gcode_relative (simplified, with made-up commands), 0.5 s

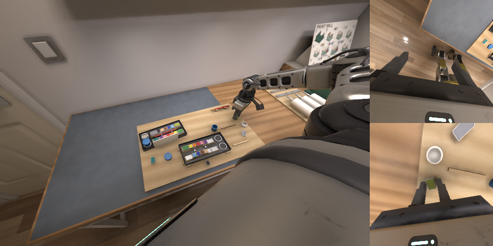R 335 -555 26, 0 0 -100, -17 99 0, 28. L 300 300 321, 0 0 -100, 0 -100 0, 110. Base. Head -34 50. Camera 104 -43 534, 53 -36 -77, -56 -83 0

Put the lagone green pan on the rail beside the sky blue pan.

T1 G91 G1 X0.2 Y0.1 Z4.1 A0.0 B-0.1 C0.2 S0.0
